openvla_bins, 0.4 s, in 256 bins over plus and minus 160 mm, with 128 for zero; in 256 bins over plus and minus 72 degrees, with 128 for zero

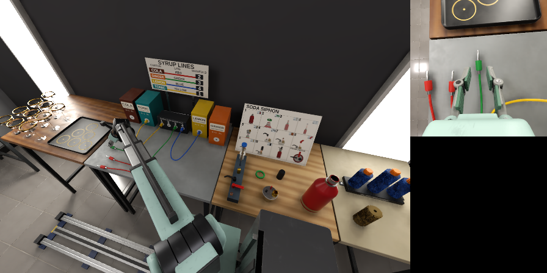R -571 36 1082, -57 42 71, 33 -67 67, 33. Base. Head -73 45. Camera 857, 0 -71 -71

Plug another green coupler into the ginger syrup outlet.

118 145 149 128 127 127 87 128 128 128 128 128
